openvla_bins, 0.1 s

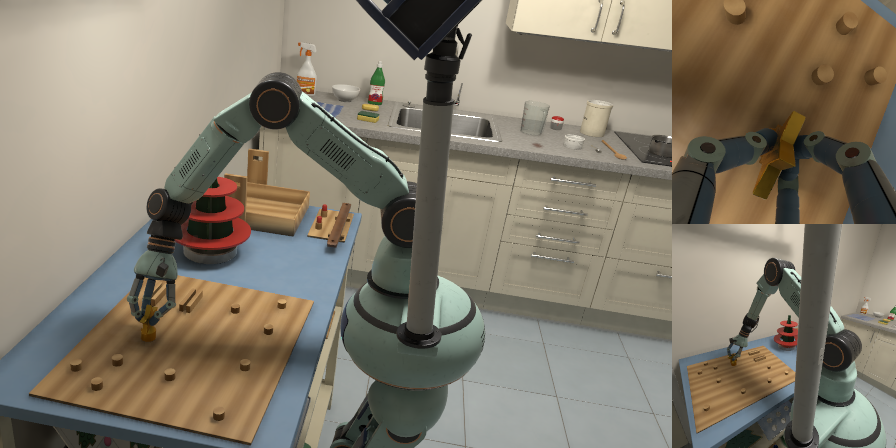R -417 208 1389, -18 98 -8, -98 -17 13, 6, tips 0 -14 145, 6 7 142, -5 7 143. Base. Camera 869, 10 -90 -42

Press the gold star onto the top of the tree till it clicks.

128 127 128 128 128 128 51 128 128 128 128 128 128 128 128 128 128 128 128
